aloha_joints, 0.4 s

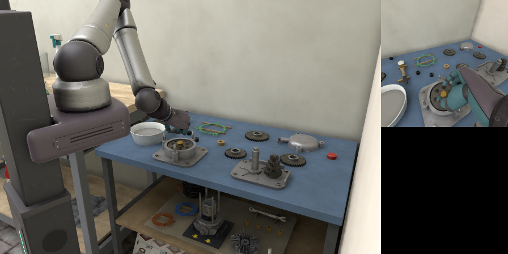R joints -43 68 -36 140 -11 -71 87, 417 74 110, 24 52 -82, 91 -42 0, 18, tips 15 23 124, 15 70 125, 7 43 74, -10 40 66, -22 40 59. Torso joints 795. Base. Camera -256 -797 572, 60 70 -38, 76 -65 -1
[-0.754, 1.185, -0.626, 2.437, -0.191, -1.240, 1.527, 0.19, 0.015, 0.023, 0.124, 0.015, 0.070, 0.125, 0.007, 0.043, 0.074, -0.010, 0.040, 0.066, -0.022, 0.040, 0.059, 0.795, 0.000, 0.000, 0.000]

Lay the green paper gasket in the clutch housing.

[-0.773, 1.160, -0.634, 2.461, -0.193, -1.235, 1.528, 0.19, 0.015, 0.023, 0.124, 0.016, 0.071, 0.125, 0.007, 0.043, 0.074, -0.010, 0.040, 0.066, -0.022, 0.040, 0.059, 0.795, 0.000, 0.000, 0.000]
